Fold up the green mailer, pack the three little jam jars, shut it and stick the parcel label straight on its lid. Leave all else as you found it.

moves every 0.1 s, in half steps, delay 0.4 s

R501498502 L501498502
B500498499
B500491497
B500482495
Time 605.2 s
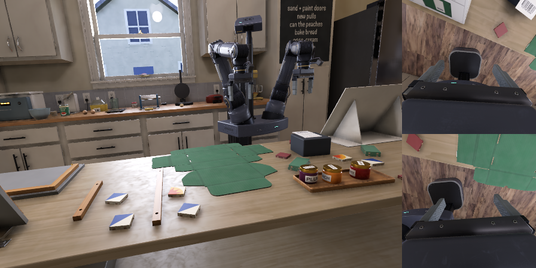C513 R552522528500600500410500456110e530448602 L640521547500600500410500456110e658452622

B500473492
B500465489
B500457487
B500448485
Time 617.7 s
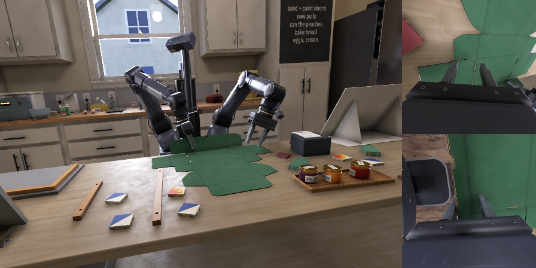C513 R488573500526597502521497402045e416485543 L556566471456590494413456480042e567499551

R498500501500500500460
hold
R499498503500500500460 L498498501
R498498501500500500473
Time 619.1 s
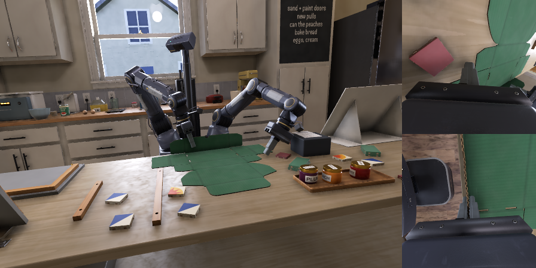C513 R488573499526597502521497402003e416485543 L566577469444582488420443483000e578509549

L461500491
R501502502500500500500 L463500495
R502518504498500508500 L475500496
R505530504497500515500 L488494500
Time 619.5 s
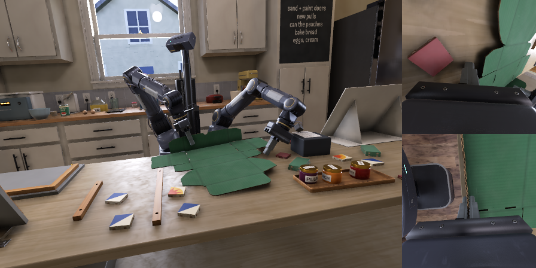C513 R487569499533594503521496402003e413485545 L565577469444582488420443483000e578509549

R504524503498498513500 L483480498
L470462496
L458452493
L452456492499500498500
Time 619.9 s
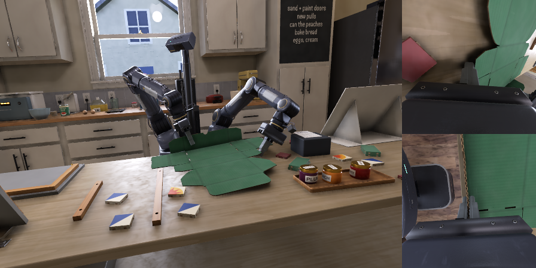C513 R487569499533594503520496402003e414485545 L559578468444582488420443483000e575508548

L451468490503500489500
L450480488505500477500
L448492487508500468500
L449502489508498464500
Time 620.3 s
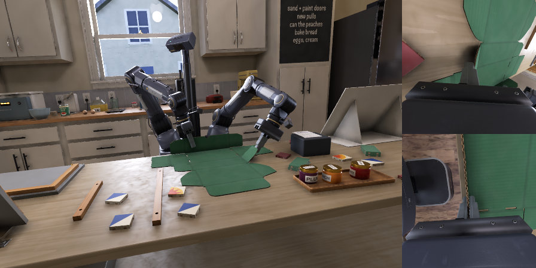C513 R488573499526597502521496402003e416485543 L555573467444582488420443483000e573505549

R499504503 L451514490507500462500
L455524493507500462500
L460536494507500471500
L468542495504500482500
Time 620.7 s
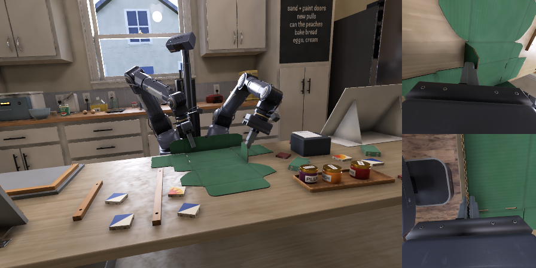C513 R488572499526597502521496402003e416485543 L545567465453588490414452482000e564502547

L483528498502500492500
hold
hold
hold
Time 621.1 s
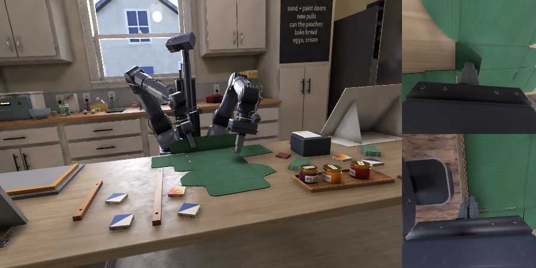C513 R488573499526597502521496402003e417485543 L534572462480598496404479479000e550501542

L506478503
L515456506498504501510
L524432519496522500500
L530426534492544498519
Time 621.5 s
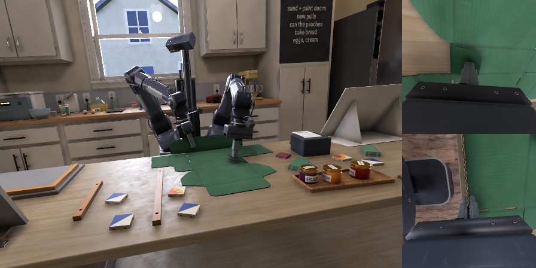C513 R488573499526597502521496402003e417485543 L532576462483599497404483479000e548502541

L532426546489558497500
L529438557487566498509
L514462576487566498500
L501480598486566499509
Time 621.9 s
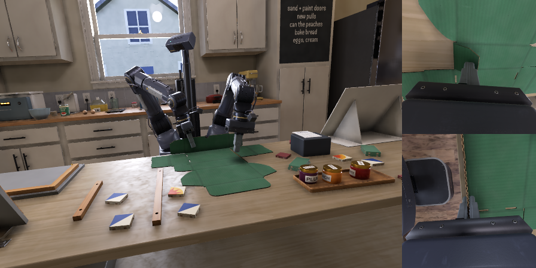C513 R488573499526597502521496402003e417485543 L534568463483598496403482485006e549500543

L490494612484566500500
L489498618484566500508
L486500621484566500500
L485500624484566500509
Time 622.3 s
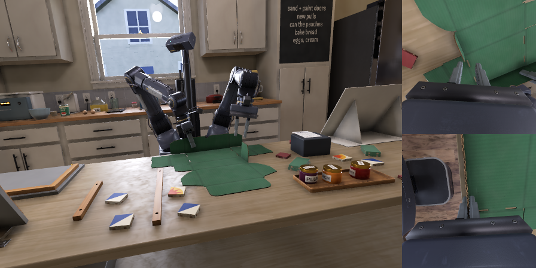C513 R488573499526597502521496402003e417485543 L540556475483598495406485529028e556491555

L485500622486564499500
L486504621486564499506
L488526607487558500500
L490552587489548501500
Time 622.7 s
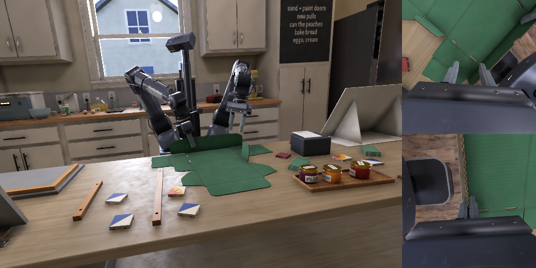C513 R488573499526597502521496402003e417485543 L538555498480598492430491571045e562481578

L502576545496528500500
L516586505
L533562468500502500500
L541524446
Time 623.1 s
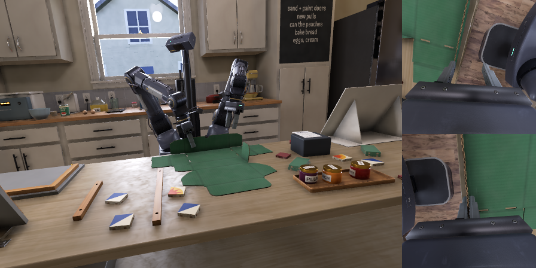C513 R488573499526597502521496402003e417485542 L536557522477597490467501594060e564477601

L524500428
L495498423
L460498435
L437498452
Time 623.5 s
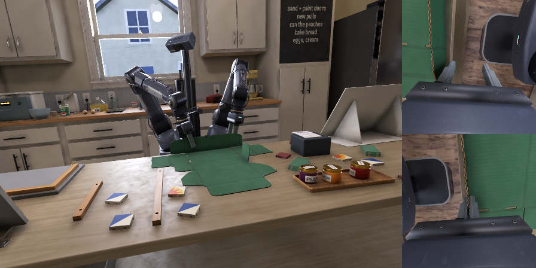C513 R488573499526597502521496402003e417485542 L538573525475596492479503598060e565478598

L426498477
L426498497
L431498510
L439498513
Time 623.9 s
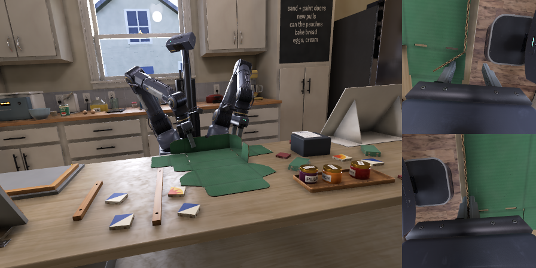C513 R488573499526597502520496402003e417485543 L540573512475596492479503598060e566481584

L447500506
L450500500
L453498494
L458498489500500500470
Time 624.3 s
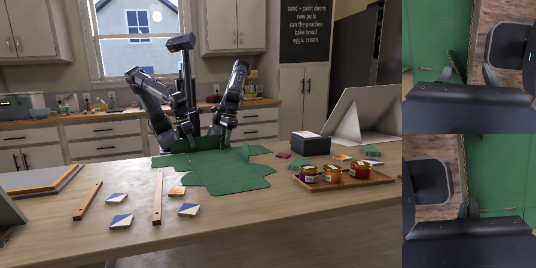C513 R488573499526597502521496402003e417485543 L524573508476597491479504598060e562481579

L473498480
L493500474500500500460
L501500481500500500460
L503500494500500500460
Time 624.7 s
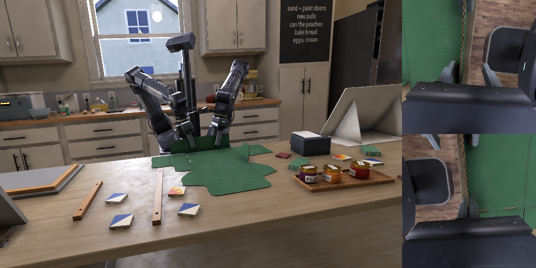C513 R488573499526597502521496402003e417485543 L514573508476597491479504598060e559481576

L501498502500500500467
hold
hold
hold
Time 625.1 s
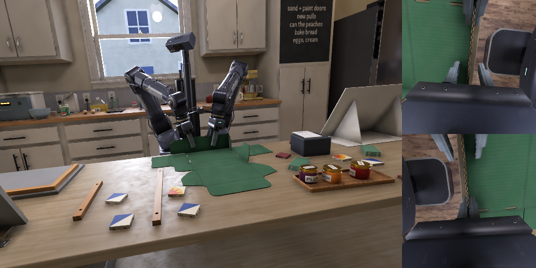C513 R488573499526597502521496402003e417485543 L510573504476597491479503598033e558482572

hold
hold
R501498502
hold
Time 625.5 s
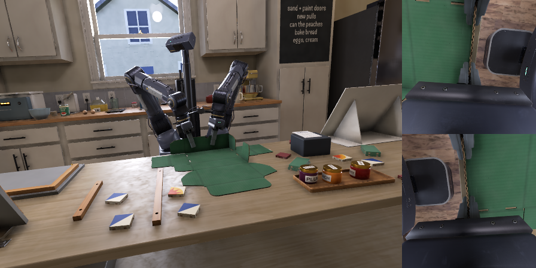C513 R488573499526597502521496402003e417485543 L511573504476597491479503598003e558482572

hold
R499498503500500500500
R499500503500500500527
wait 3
R500498500
hold
R498492501500500500510
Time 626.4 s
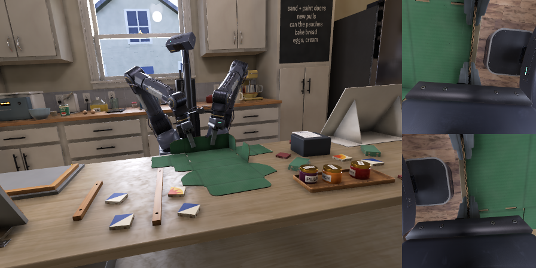C513 R488572499526597502521497402003e417485543 L511573504476597491479503598002e558482572

R493478504
R482454505500500500520
R466426512
R447418529
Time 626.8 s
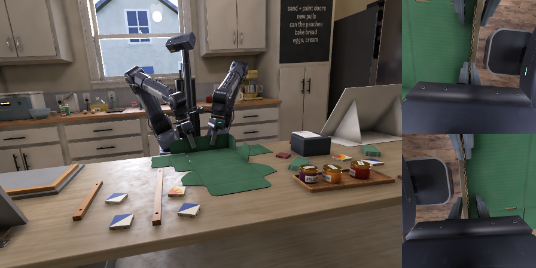C513 R488572499526597502521497402030e417485543 L510573504476597491479503598002e558482572

R429442557
R423488572500500500500
R439542560
R457576535
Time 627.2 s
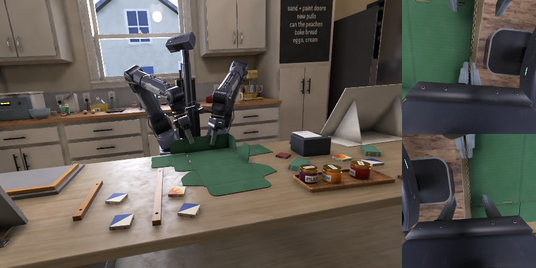C513 R484564500526597503521497402060e414483548 L511573504476597491479503598002e558482572

R473578496
R480560468
R486532444
R499510432
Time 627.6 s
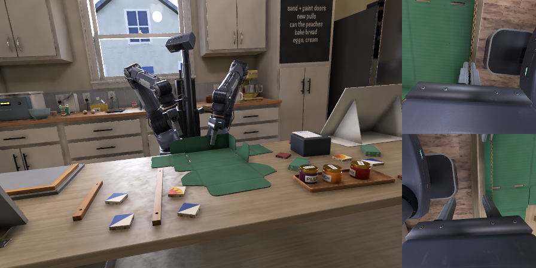C513 R470560512526596502521496402060e408478568 L510573504476597491479503598002e558482572

R526498436
R552498449
R569498472
R575498496
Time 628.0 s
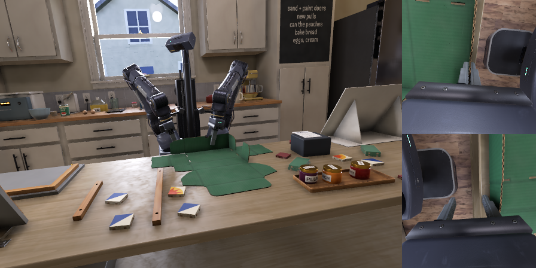C513 R466573506526596503521497402060e408480560 L510573504476597491479503598002e558482572

R570498519
R559498534
R552498540
R537498535
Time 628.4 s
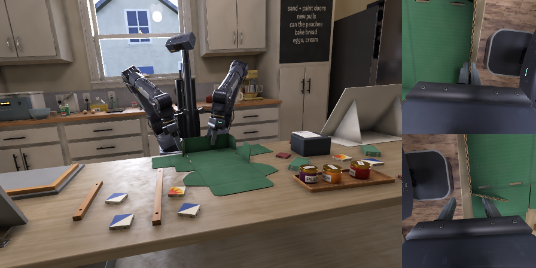C513 R474573496526597503521497402059e412484547 L511573504476597491477504597003e558482572

R519500522
hold
hold
R500498500
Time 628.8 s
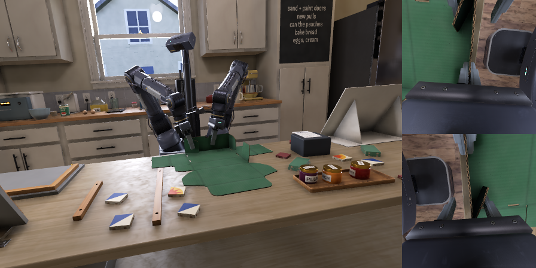C513 R487573501526597502521497402060e417484544 L511573504476597491479503598003e558482572

R498484496
R490450485
R479418475
R471406472
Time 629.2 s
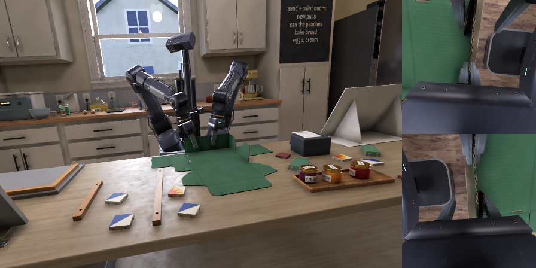C513 R490573503526597502521497402060e417484545 L511573504476597491479503598002e558482572

R470424473502504499497
R477458474506512499500
R483492468511522499489
R482510458519538497500
